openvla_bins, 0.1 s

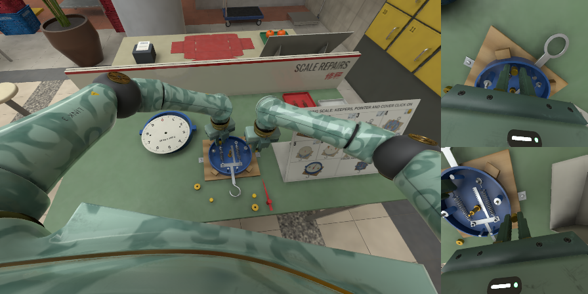R 141 7 635, 0 52 85, 99 -9 6, 14. L -2 -23 709, 0 53 85, 88 -40 25, 21. Base. Head 9 58. Camera 633, 0 -53 -85

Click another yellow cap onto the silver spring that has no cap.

128 128 128 128 128 128 0 128 128 127 128 128 128 66 128 128 128 128 128
